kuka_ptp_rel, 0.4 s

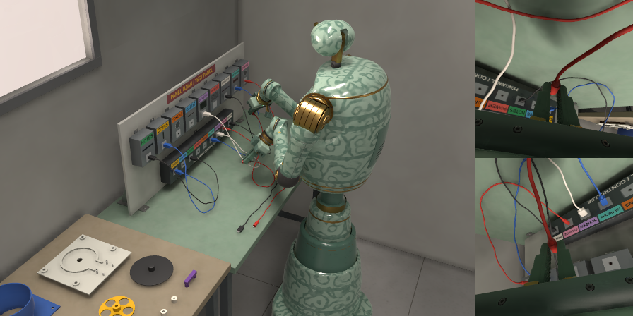R joints 22 7 -27 122 36 -145 102, 465 -203 238, 56 -33 -76, 50 87 -1, 11. L joints 18 -4 -58 98 17 -133 127, 389 16 114, 56 33 -76, -50 86 0, 11. Torso joints 422. Base. Camera -445 1789 1290, 38 -77 -51, -90 -44 0

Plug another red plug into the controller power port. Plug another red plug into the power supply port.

R: PTP_REL {A1 8.12, A2 5.10, A3 -1.67, A4 -4.27, A5 8.61, A6 10.55, A7 -12.33}
R: GRIP(0.0)
L: PTP_REL {A1 15.98, A2 5.70, A3 -5.03, A4 -10.52, A5 6.65, A6 23.13, A7 -17.21}
L: GRIP(0.0)
